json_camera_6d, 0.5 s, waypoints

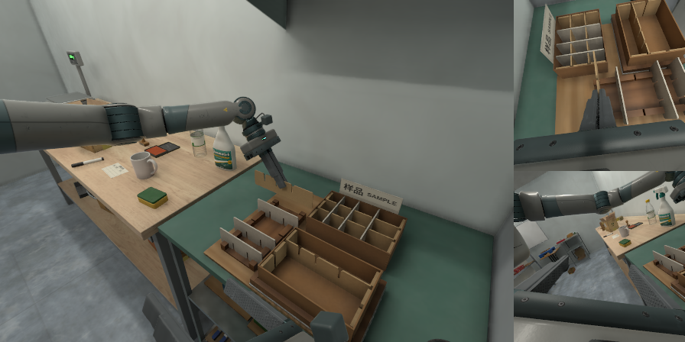R -87 184 368, -71 -22 67, 65 18 74, 128. L 81 39 797, 49 87 9, -64 42 -64, 2. Camera 573, -4 -86 -51
{"right": {"position": [-0.087, 0.184, 0.368], "rotation": [0.284, -0.959, -0.013, 0.646, 0.181, 0.741], "gripper": 0.128}, "left": {"position": [0.081, 0.039, 0.797], "rotation": [0.597, -0.258, -0.760, -0.637, 0.424, -0.644], "gripper": 0.002}}

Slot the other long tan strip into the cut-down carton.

{"right": {"position": [-0.085, 0.184, 0.369], "rotation": [0.277, -0.961, -0.020, 0.653, 0.173, 0.737], "gripper": 0.128}, "left": {"position": [0.090, 0.061, 0.682], "rotation": [0.601, -0.257, -0.756, -0.634, 0.422, -0.648], "gripper": 0.000}}
